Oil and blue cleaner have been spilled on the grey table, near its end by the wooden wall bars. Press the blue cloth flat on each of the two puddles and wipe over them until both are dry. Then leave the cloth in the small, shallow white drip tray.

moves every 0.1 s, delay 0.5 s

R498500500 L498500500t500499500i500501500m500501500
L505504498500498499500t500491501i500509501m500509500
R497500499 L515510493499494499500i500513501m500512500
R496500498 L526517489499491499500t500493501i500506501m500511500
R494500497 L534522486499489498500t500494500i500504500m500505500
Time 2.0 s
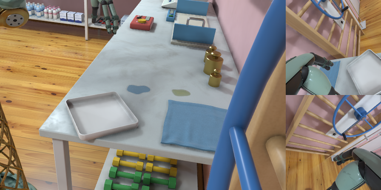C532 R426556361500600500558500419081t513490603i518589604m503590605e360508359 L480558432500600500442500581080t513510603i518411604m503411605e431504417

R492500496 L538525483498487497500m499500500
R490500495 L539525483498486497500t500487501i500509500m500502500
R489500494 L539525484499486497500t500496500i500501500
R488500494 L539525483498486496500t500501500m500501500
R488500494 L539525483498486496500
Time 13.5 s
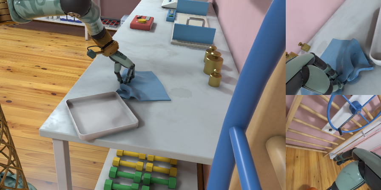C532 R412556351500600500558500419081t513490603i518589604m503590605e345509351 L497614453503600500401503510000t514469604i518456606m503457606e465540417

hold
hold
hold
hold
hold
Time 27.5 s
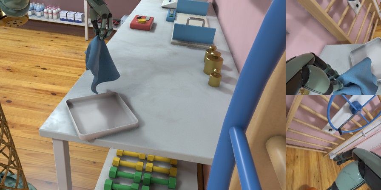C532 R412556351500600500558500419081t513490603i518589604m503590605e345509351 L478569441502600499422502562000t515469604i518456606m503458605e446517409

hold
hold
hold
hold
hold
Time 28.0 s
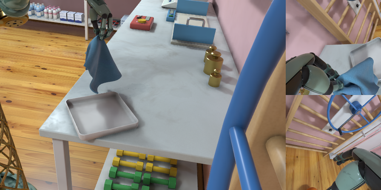C532 R412556351500600500558500419081t513490603i518589604m503590605e345509351 L478569441502600499422502562000t515469604i518456606m503458605e446517409

hold
hold
hold
hold
hold
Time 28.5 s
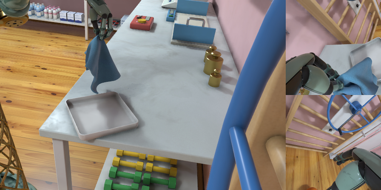C532 R412556351500600500558500419081t513490603i518589604m503590605e345509351 L478569441502600499422502562000t515469604i518456606m503458605e446517409

hold
hold
hold
hold
hold
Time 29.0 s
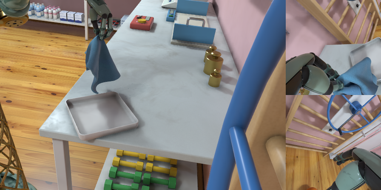C532 R412556351500600500558500419081t513490603i518589604m503590605e345509351 L478569441502600499422502562000t515469604i518456606m503458605e446517409

L500499488500502500500
L501498474500505500500
L502497463500507500500
L503497456500508500500
L504497454499509500500
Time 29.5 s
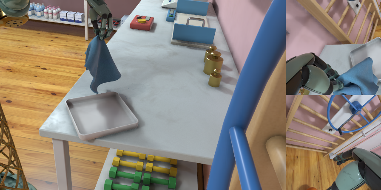C532 R412556351500600500558500419081t513490603i518589604m503590605e345509351 L478569441502600499422502562000t515469604i518456606m503458605e446517409

L504497455499509500500
L504500456499510499500
L504506459499511499500
L502517470499508500500
L500528482499505500500e500519490
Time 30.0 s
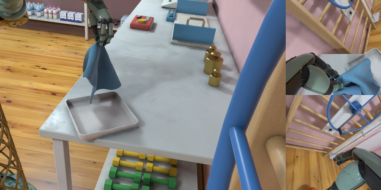C532 R412556351500600500558500419081t513490603i518589604m503590605e345509351 L481568420501600500431501572000t515469604i518456606m503458605e436523397

L499533492499504499500e505521492
L499534500499503499500
L498533504499502500500
L497531505500502500500
L496530506t501472486
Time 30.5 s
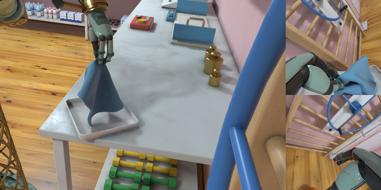C532 R412556351500600500558500419081t513490603i518589604m503590605e345509351 L483575401501600499443501582000t516469604i518456606m503458605e430531390

L496530506
L496529506e509521499
L496528506
L496526506
L496522506
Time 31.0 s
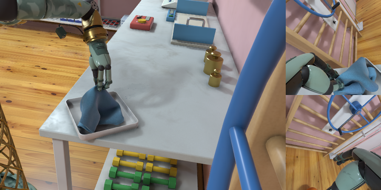C532 R412556351500600500558500419081t513490603i518589604m503590605e345509351 L482594403501600499446502584000t516469604i518456606m503459605e435539388

L497512504
hold
hold
hold
Lt501472487
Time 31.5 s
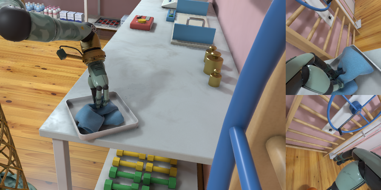C532 R412556351500600500558500419081t513490603i518589604m503590605e345509351 L481609406501600499446502584000t516469604i518456606m503459605e440549388

Lt499482492i499512494m501501497
Lt498502499i500494500m500487501
Lt497517501i500482500m500478501
Lt497520500i500482499m500480500
Lt498517500i500482498m500483499
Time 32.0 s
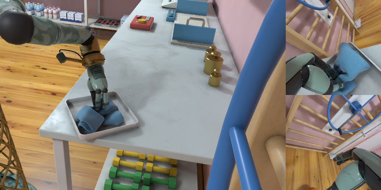C532 R412556351500600500558500419081t513490603i518589604m503590605e345509351 L481609406501600499446502584000t516469604i518456606m503459605e440549388

Lt499507500m500488499
Lt500501500i500497500m500491500
Lm500495500
Li500502501m500498501
Lm500500501
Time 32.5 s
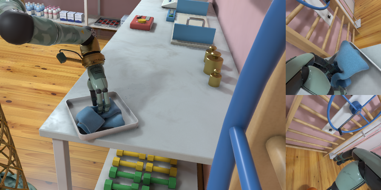C532 R412556351500600500558500419081t513490603i518589604m503590605e345509351 L481610406501600499446502584037t513486604i518437605m503436605e440549388

Li500502500m500502501
L499499500m500502500
L499491500m500503500
L499483500
L499478501m500502500
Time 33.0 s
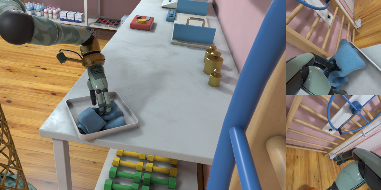C532 R412556351500600500558500419081t513490603i518589604m503590605e345509351 L481610406501600499446502584043t513487604i518433605m503429605e440549388

L498475501m500502500
L499469499e492485500
L500463498e491483501
L501458497e490479503
L502456496e490479504
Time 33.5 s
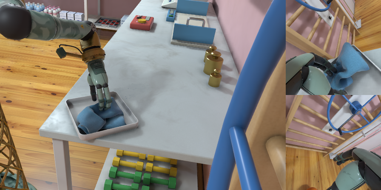C532 R412556351500600500558500419081t513490603i518589604m503590605e345509351 L481603406501600499446502584040t513487604i518435605m503433605e439545388

L501462497
L500473498
L500486499
hold
hold
